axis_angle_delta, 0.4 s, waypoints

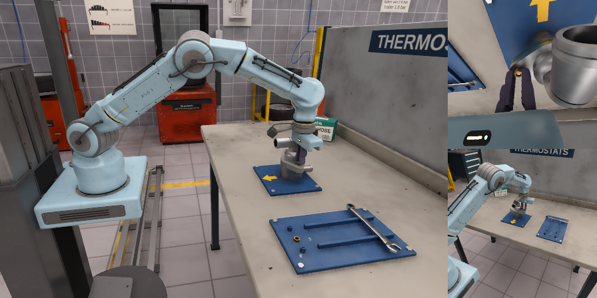R 679 -138 100, 0 1 -100, -6 100 1, 12. Base. Camera 312 -816 440, 17 90 -39, 98 -19 0

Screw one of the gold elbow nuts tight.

position: 0.5 -0.2 -0.1; rotation: 0.00 0.01 -1.00 51.7; gripper: 0.0
